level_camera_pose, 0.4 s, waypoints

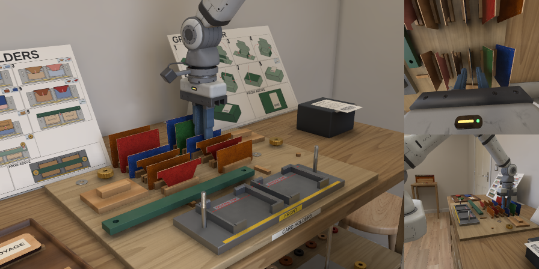R -2 302 884, 0 100 0, -64 0 77, 22. Base. Camera 1191, -1 33 94, 100 2 0
R499576471500600500436500577022 B500500500

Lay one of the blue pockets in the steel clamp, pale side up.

R499575471500600500436500577000
